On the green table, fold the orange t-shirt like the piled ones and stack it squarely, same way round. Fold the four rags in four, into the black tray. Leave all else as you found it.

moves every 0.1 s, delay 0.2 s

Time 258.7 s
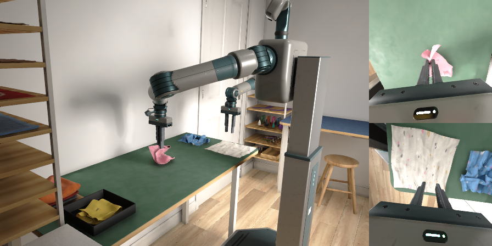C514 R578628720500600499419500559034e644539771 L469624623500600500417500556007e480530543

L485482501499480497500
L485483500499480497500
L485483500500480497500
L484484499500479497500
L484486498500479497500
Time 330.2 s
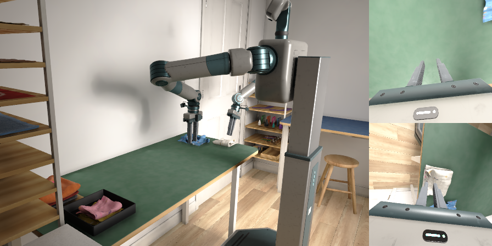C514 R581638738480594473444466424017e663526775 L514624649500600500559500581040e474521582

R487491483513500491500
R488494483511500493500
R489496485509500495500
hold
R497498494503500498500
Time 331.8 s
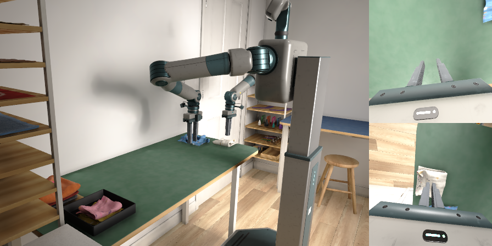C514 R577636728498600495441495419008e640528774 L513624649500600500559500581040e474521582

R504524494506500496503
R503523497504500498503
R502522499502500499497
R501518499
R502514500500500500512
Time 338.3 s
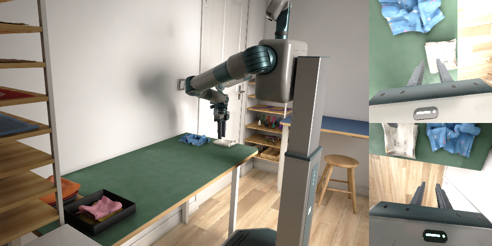C514 R565623780500600499419500559035e643521776 L566638720505600506559492580040e515542651

hold
L500499498
L499499497
R500498498
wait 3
L501502499
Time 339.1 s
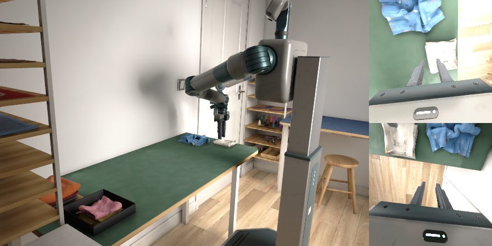C514 R565623780500600500419500559035e643521776 L566638720505600506559492580040e515542651

L502507499
L503513498
L503518498
L502522498
L502523498
L501522499
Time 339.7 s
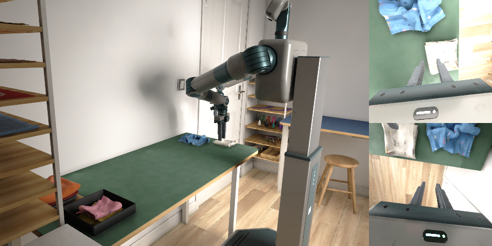C514 R565623780500600500419500559035e643521776 L566641720505600506559492580040e516545651

L501519499
L500516499
L500511499
L500507499
hold
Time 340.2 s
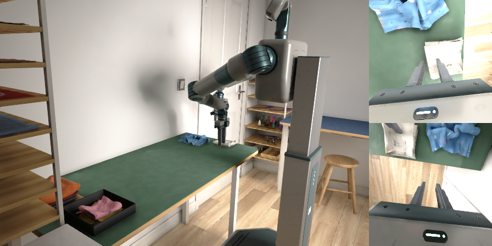C514 R565623780500600500419500559035e643521776 L567650720505600506559492580040e519550650

hold
hold
L502500500501500499494
L502500501502500499488e499499499
L503500502503500498500
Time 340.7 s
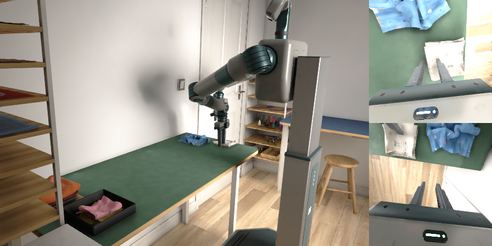C514 R565623780500600500419500559035e643521776 L566651720505600506559492580040e520551650

L503500502504500498494
L504500503504500497500
L504500503504500497495
L504500504504500497500
L504500504504500498493
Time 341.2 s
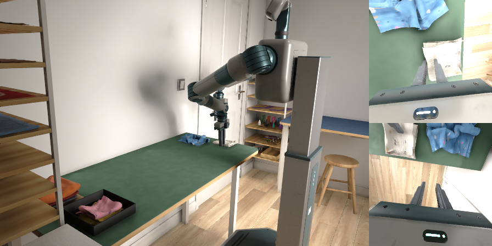C514 R565623780500600500419500559035e643521776 L567651721507599510559488580017e519551649

L504500504504500497500
L503500504504500497494
L503500503504500497494
L503500503504500498495
L503500502503500498495
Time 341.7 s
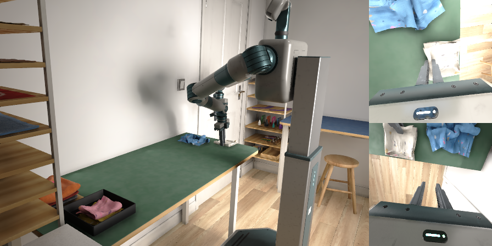C514 R565623780500600500419500559035e643521776 L568651722511598514558483579010e518552648

L503500502502500499495
hold
hold
hold
L500494498501500499500
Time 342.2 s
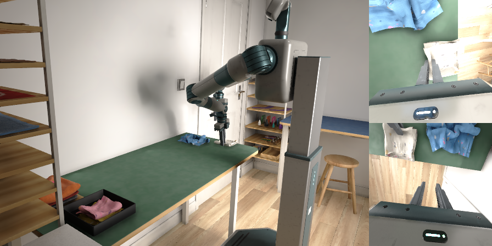C514 R565623780500600500419500559035e643521776 L569651723512598516558480579010e517553647

L499487497502500498500
L497477494503500498500
L495469492504500497500
L494464490505499497500
L492463488504497497500
L490462486503495498500
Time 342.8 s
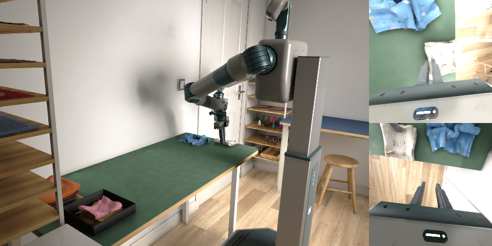C514 R565623780500600499419500559035e643521776 L569646722514597519557476578010e513550645

L489462484502493498500
L487463482502491499500e476480483
L487464481501491499500
L485466479501491499500
L484468478501491499500
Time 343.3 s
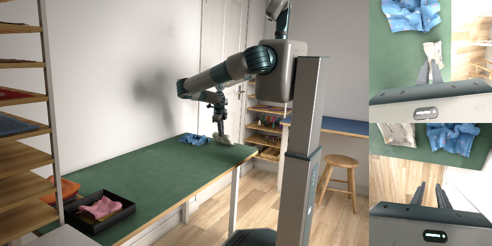C514 R565623780500600500419500559035e643521776 L565632718515596524551471581010e503544638

L484472477501490499500
L483475476501489500500
L482479474500488500500
L482481474500487500500
L480482472499486500500
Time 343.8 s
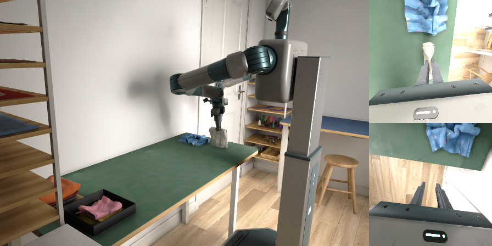C514 R565623780500600500419500559035e643521776 L558621710513595528540469586010e494538630

L480483471499486500500
L478484470499486500500
L478485469499486500500
L477486468499486500500
L477488466498486500500
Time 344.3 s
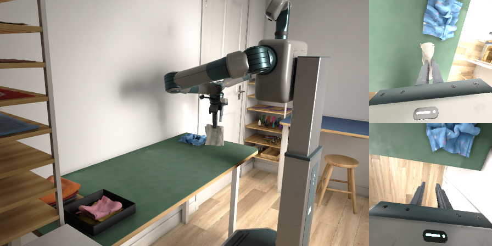C514 R565623780500600499419500559035e644521776 L551614700508595529524470592010e487535620

L476489465498486500500
L476491465498486500500
L477493467499487500500
L479495470499488501500
L483497474499491501500
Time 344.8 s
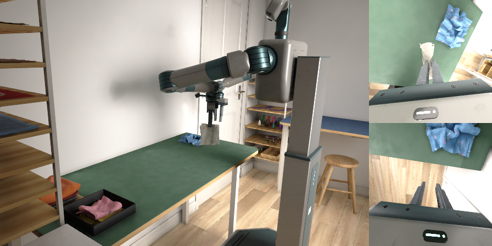C514 R565623780500600499419500559035e644521776 L541609688503596528506472596010e482533608

L487498480499493501500
L492499487
hold
L498499496500499500500
L500499498
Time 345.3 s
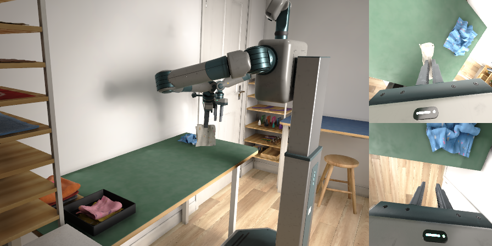C514 R565623780500600500419500559035e644521776 L534608679498596527495473596010e479532599

hold
hold
hold
hold
hold
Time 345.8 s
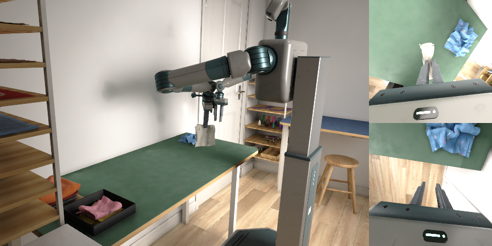C514 R565623780500600500419500559035e644521776 L534608679498596527494473596010e479532598

hold
hold
hold
hold
hold
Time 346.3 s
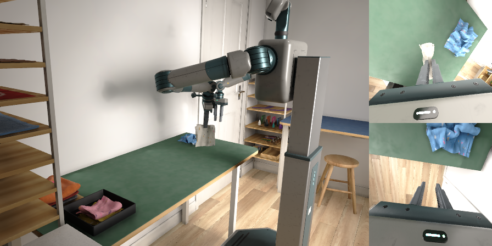C514 R565623780500600500419500559035e644521776 L534608679498596527494473596010e479532598

hold
hold
hold
L495498491500497500500
L488498482500493500500
L479496469501488500500
